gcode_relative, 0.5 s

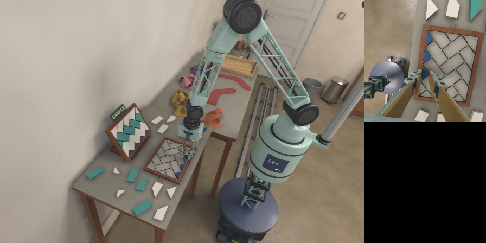R 323 -506 58, 0 0 -100, 0 -100 0, 27. Base. Camera 1214 -274 1084, -73 -23 -65, -38 92 10

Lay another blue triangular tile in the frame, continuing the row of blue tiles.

G91 G1 X0.1 Y-0.2 Z-15.0 A0.0 B0.0 C0.0 S21.0
